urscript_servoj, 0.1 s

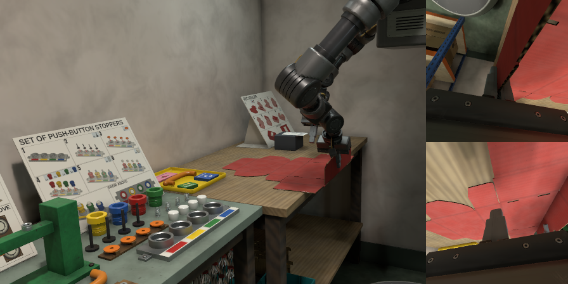R joints 68 42 -121 88 -23 6 43, 452 -240 825, 1 49 -87, -100 1 0, 0. L joints 42 20 -103 98 -29 -33 48, 291 -17 783, 0 -50 -87, 100 -1 1, 3. Torso joints 890. Base. Camera -69 1464 1160, 51 -84 -18, -86 -51 -5
servoj([1.1807, 0.7380, -2.1035, 1.5386, -0.4090, 0.1081, 0.7518]) # right
rq_move(255) # right
servoj([0.7314, 0.3448, -1.7964, 1.7101, -0.5085, -0.5805, 0.8389]) # left
rq_move(249) # left
set_torso([0.890])
set_base([0.000, 0.000, 0.0000])

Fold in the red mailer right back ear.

servoj([1.1814, 0.7422, -2.1005, 1.5148, -0.4081, 0.1419, 0.7415]) # right
servoj([0.7309, 0.3464, -1.7950, 1.7065, -0.5077, -0.5689, 0.8385]) # left
rq_move(255) # left
set_base([0.000, 0.000, -0.0001])
